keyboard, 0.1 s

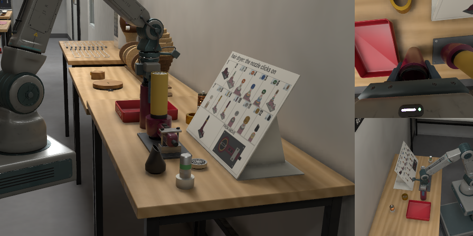R -84 366 1537, 0 100 -1, 29 0 -96, 59. Base. Camera 471, 1 27 96, 100 -3 0

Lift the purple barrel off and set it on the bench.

> z21
